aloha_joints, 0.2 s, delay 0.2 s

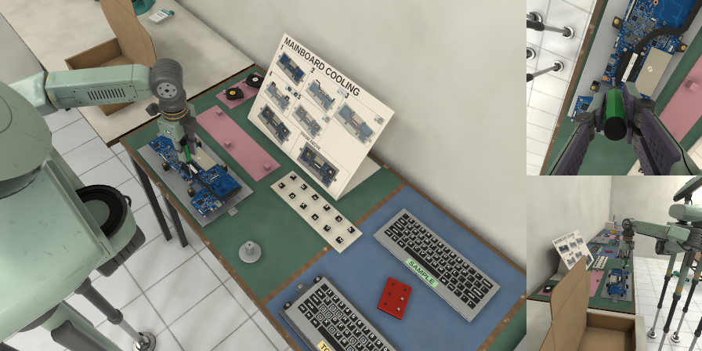R joints -102 110 69 131 61 91 -147, 506 161 149, 0 0 -100, 92 40 0, 20. Torso joints 616. Base. Camera 227 -494 974, 38 45 -81, 76 -65 0
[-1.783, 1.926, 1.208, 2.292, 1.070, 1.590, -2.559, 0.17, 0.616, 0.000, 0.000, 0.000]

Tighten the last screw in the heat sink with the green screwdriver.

[-1.786, 1.924, 1.212, 2.296, 1.074, 1.586, -2.559, 0.00, 0.616, 0.000, 0.000, 0.000]
